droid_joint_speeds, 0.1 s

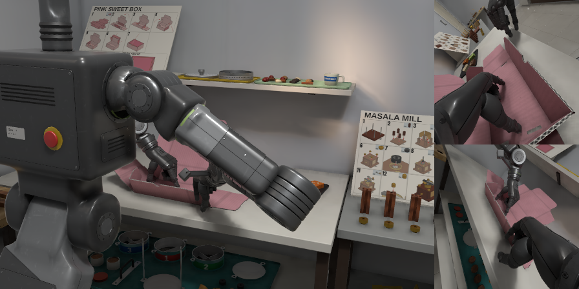R joints -2 60 -30 129 43 -34 4, 332 -171 43, 20 19 -96, 67 69 28, 22, tips 15 21 124, 15 73 126, 6 44 75, -10 40 66, -22 39 60. L joints 59 28 -77 81 89 -54 -49, 460 27 13, 4 -1 -100, 0 100 -1, 70, tips 15 12 123, 15 -103 124, 6 -43 74, -10 -40 66, -21 -39 60. Torso joints 372. Base. Camera -727 -688 536, 88 39 -26, 41 -91 2

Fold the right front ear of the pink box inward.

[0.33, 0.02, -0.20, -0.26, 0.58, 0.14, -0.34, 0.77, 0.000, 0.000, 0.000, 0.000, 0.000, 0.000, 0.000, 0.000, 0.000, 0.000, 0.000, 0.000, 0.000, 0.000, 0.000, 0.00, 0.00, 0.00, 0.01, 0.00, 0.00, 0.00, 0.42, 0.000, 0.000, 0.000, 0.000, 0.000, 0.000, 0.000, 0.000, 0.000, 0.000, 0.000, 0.000, 0.000, 0.000, 0.000, 0.000, 0.000, 0.000, 0.00]
